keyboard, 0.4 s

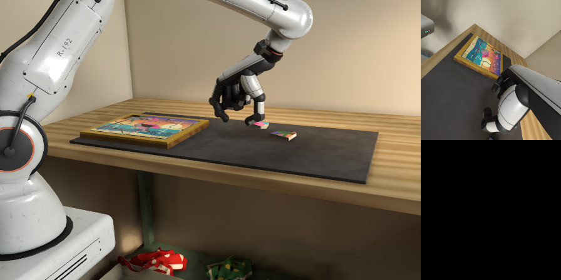R 62 264 1010, -1 100 0, -80 -1 60, 32, tips 22 29 159, 23 103 161, 9 62 105, -14 57 94, -31 55 85. Camera 309, -1 29 96, 100 3 0

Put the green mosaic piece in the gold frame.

> d97 f1 s11 e4
